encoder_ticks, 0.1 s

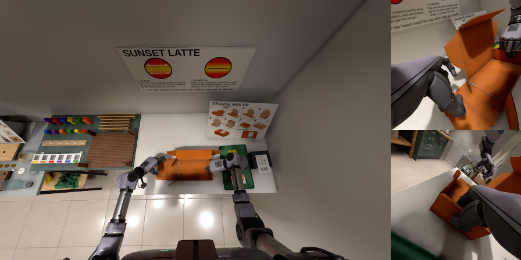R joints -5 -3 81 44 -84 -103, 289 -112 42, -3 17 -99, -9 98 17, 4, tips 15 39 122, 22 59 125, 5 58 124, -12 43 56, -28 41 51. L joints -22 15 101 64 -49 -40, 316 205 107, -2 -43 -90, -89 42 -19, 30, tips 16 -15 108, 24 -77 110, 5 -44 75, -11 -40 66, -27 -37 60. Torso joints 739. Base. Camera 216 -1 976, 36 -1 -93, -2 -100 0
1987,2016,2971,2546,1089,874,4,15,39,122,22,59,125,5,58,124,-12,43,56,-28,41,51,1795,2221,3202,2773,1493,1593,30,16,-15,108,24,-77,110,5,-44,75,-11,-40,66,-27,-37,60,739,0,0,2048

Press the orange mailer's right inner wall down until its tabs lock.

1988,2016,2970,2546,1088,875,1,17,53,117,21,51,122,5,53,122,-12,43,56,-28,41,51,1796,2222,3202,2775,1493,1592,30,15,-16,108,24,-77,110,5,-44,74,-11,-40,67,-27,-38,60,739,0,2,2048
